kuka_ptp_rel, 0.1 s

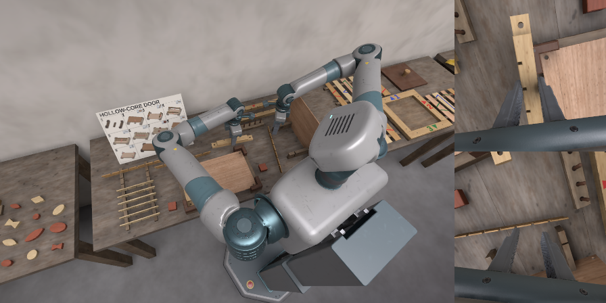R joints 102 55 -125 127 80 -66 27, 463 -298 943, 0 0 -100, 71 -70 0, 40. L joints 78 8 -93 96 77 -86 -21, 539 -66 926, 1 0 -100, -94 34 -1, 27. Torso joints 792. Base. Camera 15 349 1904, 42 -31 -85, -57 -82 2

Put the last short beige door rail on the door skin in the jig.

L: PTP_REL {A1 -0.76, A2 0.22, A3 0.24, A4 2.28, A5 -0.59, A6 -0.69, A7 11.05}
L: GRIP(17.4)
